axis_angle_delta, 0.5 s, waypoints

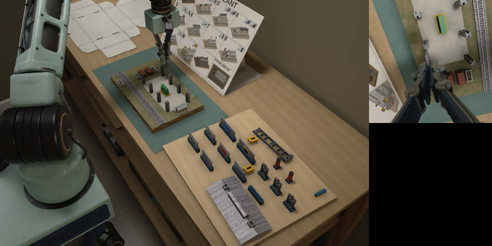R 511 362 124, -1 0 -100, -100 1 1, 2. Base. Camera 22 -524 871, 37 58 -73, 83 -55 -2

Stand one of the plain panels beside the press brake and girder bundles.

position: 0.1 -0.1 -0.9; rotation: -0.14 0.95 0.29 0.1; gripper: 0.0
